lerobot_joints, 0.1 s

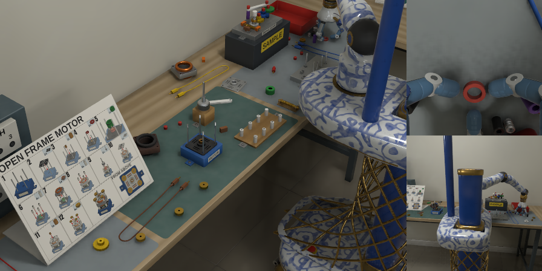R joints 42 71 -24 59 28 55 -96, 426 -482 7, 0 1 -100, 87 50 0, 37, tips 0 -27 132, 23 13 133, -23 13 133. Torso joints 581. Base. Camera -584 1631 1257, 49 -62 -61, -78 -62 0
{"j1.pos": 41.6, "j2.pos": 71.3, "j3.pos": -23.8, "j4.pos": 58.5, "j5.pos": 28.1, "j6.pos": 55.4, "j7.pos": -96.3, "grip.pos": 26, "thumb_x.pos": 0.0, "thumb_y.pos": -26.5, "thumb_z.pos": 132.1, "index_x.pos": 22.8, "index_y.pos": 13.1, "index_z.pos": 132.6, "middle_x.pos": -23.0, "middle_y.pos": 13.1, "middle_z.pos": 132.8, "t1.pos": 580.6, "forward.pos": 0.0, "left.pos": 0.0, "turn_left.pos": 0.0}

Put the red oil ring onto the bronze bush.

{"j1.pos": 41.6, "j2.pos": 71.4, "j3.pos": -23.6, "j4.pos": 58.8, "j5.pos": 28.1, "j6.pos": 54.7, "j7.pos": -96.4, "grip.pos": 27, "thumb_x.pos": 0.0, "thumb_y.pos": -26.9, "thumb_z.pos": 132.1, "index_x.pos": 23.4, "index_y.pos": 13.3, "index_z.pos": 132.5, "middle_x.pos": -23.9, "middle_y.pos": 13.2, "middle_z.pos": 132.7, "t1.pos": 580.7, "forward.pos": 0.0, "left.pos": 0.1, "turn_left.pos": 0.0}
